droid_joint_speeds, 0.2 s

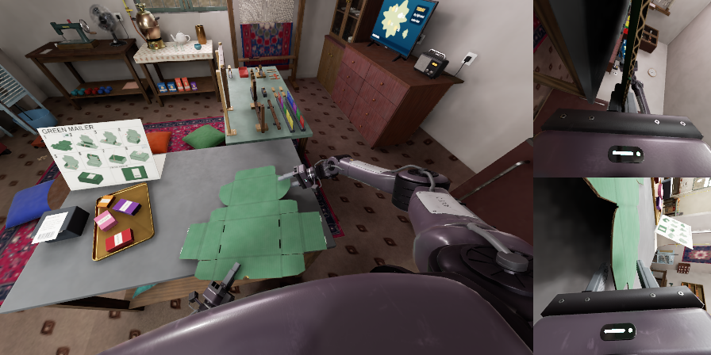R joints 52 44 -83 50 -31 50 125, 579 -218 861, 26 84 -48, 21 44 87, 50. L joints 3 43 -94 89 56 27 -38, 282 49 842, 70 -71 0, 20 20 96, 3. Torso joints 813. Base. Head -15 52. Camera 120 -7 1522, 60 -17 -78, -26 -97 1

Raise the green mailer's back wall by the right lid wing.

[0.00, -0.01, 0.00, 0.00, 0.00, -0.02, 0.00, 0.90, 0.00, 0.00, 0.00, 0.00, 0.00, 0.00, 0.00, 1.00, 0.000, 0.000, 0.000, 0.00, 0.00, 0.00]
